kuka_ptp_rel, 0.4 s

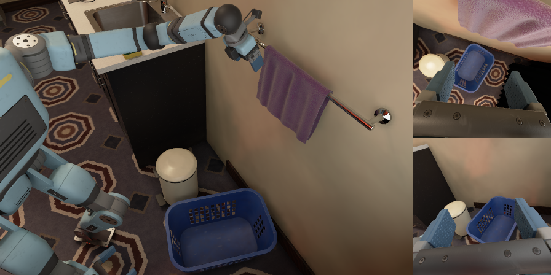R joints -8 18 -18 104 -81 44 -85, 458 -114 803, 41 91 -7, 91 -42 -2, 94. L joints 77 48 -51 85 -131 106 -108, 715 477 1213, 36 31 -88, 77 -63 10, 80. Torso joints 319. Camera 799 -298 1721, -18 63 -76, 96 27 -1

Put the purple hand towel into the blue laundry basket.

R: PTP_REL {A1 0.01, A2 0.04, A3 -0.02, A4 0.09, A5 -0.06, A6 -0.04, A7 0.11}
L: PTP_REL {A1 7.39, A2 -0.46, A3 -5.57, A4 -4.34, A5 0.77, A6 0.39, A7 -9.31}
